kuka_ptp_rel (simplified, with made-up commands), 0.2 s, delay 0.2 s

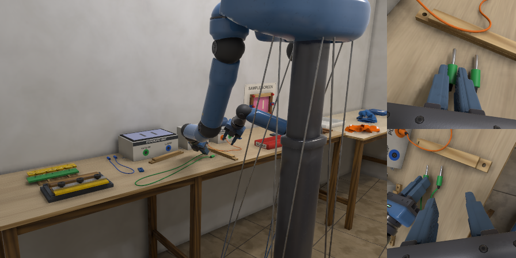R joints -36 -19 127 -29 -83 -87, 400 -115 935, 59 -16 -79, -72 -54 -44, 42. L joints -18 20 60 45 -60 107, 565 -90 833, 18 -70 -69, -97 -25 0, 14. Torso joints 737. Base. Camera -764 1011 1371, 77 -59 -23, -60 -80 1

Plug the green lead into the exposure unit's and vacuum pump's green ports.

R: PTP_REL {A1 0.94, A2 8.69, A3 -8.56, A4 -2.61, A5 -7.28, A6 -0.24}
L: PTP_REL {A1 5.09, A2 0.49, A3 2.15, A4 0.61, A5 -5.43, A6 -2.01}
L: GRIP(0.0)
